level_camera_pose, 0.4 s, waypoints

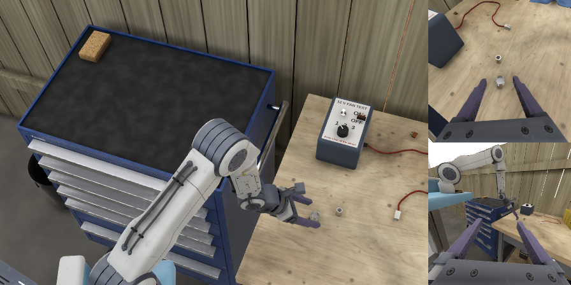R 104 1189 142, -26 7 96, 97 4 26, 80. L 143 1383 686, 65 75 13, 20 0 -98, 60. Camera 1428, -7 83 56, 100 9 0
R526797286474507596597504526080 L536846421565575513520500402060

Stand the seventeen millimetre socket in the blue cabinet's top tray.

L538851422565575513520500402060
